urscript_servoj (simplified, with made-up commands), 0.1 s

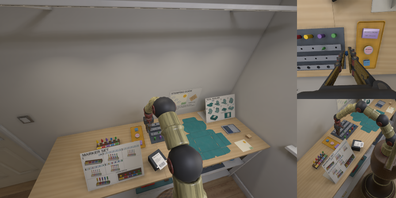R joints 7 37 27 74 0 41 0, 696 -82 115, 1 0 -100, 12 99 0, 10. Torso joints 361. Base. Camera 62 158 1018, 75 -28 -60, -35 -94 0
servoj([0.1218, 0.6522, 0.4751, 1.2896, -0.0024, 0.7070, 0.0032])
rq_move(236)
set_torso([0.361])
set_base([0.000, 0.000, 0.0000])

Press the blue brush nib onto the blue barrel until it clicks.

servoj([0.0439, 0.6432, 0.4714, 1.2911, 0.0018, 0.7193, 0.0778])
rq_move(255)
set_base([0.000, 0.000, -0.0002])
